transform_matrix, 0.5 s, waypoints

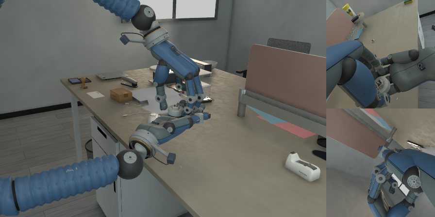R 835 332 351, 17 49 86, 25 82 -51, 45, tips 92 165 119, 47 229 154, 8 245 163, -31 231 155. L 803 357 265, -3 5 -100, -98 19 4, 59, tips 27 -33 198, 42 -118 200, 11 -118 200, -18 -64 102. Camera 968 -557 625, -21 91 -37, 97 23 2
right matrix: 0.954 0.249 0.166 0.835 -0.299 0.821 0.487 0.332 -0.015 -0.514 0.858 0.351; gripper: 0.045; thumb: 0.092 0.165 0.119; index: 0.047 0.229 0.154; middle: 0.008 0.245 0.163; ring: -0.031 0.231 0.155
left matrix: -0.193 -0.981 -0.033 0.803 -0.980 0.191 0.045 0.357 -0.038 0.041 -0.998 0.265; gripper: 0.059; thumb: 0.027 -0.033 0.198; index: 0.042 -0.118 0.200; middle: 0.011 -0.118 0.200; ring: -0.018 -0.064 0.102

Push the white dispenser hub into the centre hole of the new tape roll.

right matrix: 0.954 0.249 0.166 0.835 -0.299 0.821 0.487 0.333 -0.015 -0.514 0.858 0.351; gripper: 0.046; index: 0.046 0.229 0.154; middle: 0.008 0.245 0.162; ring: -0.031 0.231 0.156
left matrix: -0.193 -0.981 -0.035 0.803 -0.981 0.191 0.046 0.357 -0.038 0.043 -0.998 0.277; gripper: 0.065; thumb: 0.027 -0.030 0.198; index: 0.042 -0.121 0.200; middle: 0.011 -0.120 0.200; ring: -0.018 -0.064 0.106
